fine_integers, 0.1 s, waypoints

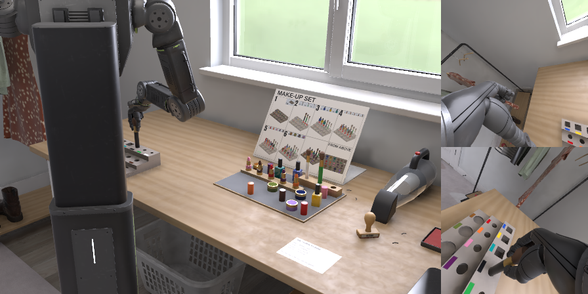R 489 -108 899, 0 0 -100, 85 53 0, 13, tips 12 24 104, 20 49 106, 5 49 105, -8 36 47, -18 35 43. L 547 32 1351, 0 0 -100, -100 0 0, 81, tips 13 10 103, 18 -89 104, 3 -90 105, -11 -90 102, -24 -88 86. Base. Camera -1330 -223 1511, 92 -12 -36, -13 -99 0
48919,-10785,89935,-15164,-27499,-12,1250,1229,2366,10432,2012,4865,10597,535,4886,10546,-844,3573,4721,-1835,3548,4254,54744,3222,135146,22205,-22218,-41,8060,1267,1035,10330,1772,-8903,10426,334,-8952,10525,-1053,-9010,10210,-2365,-8787,8574,0,0,0

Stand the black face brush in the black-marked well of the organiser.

48935,-10774,89906,-15244,-27448,36,1293,1243,2408,10406,1997,4837,10564,535,4819,10528,-853,3589,4712,-1795,3502,4286,54745,3205,135144,22216,-22217,-28,8060,1267,1035,10330,1773,-8903,10426,334,-8952,10525,-1053,-9010,10210,-2365,-8787,8574,-32,52,0
